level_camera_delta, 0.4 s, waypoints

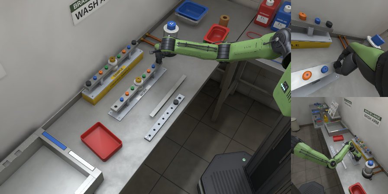R 88 1103 1136, 0 100 0, -18 0 98, 12, tips 11 27 125, 19 63 125, 6 45 69, -10 41 62. Base. Camera 1183, 1 79 62, 100 -1 0

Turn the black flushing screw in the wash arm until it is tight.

R500499499500500500504t506496499i496505500m500500500r500500500 B500500500
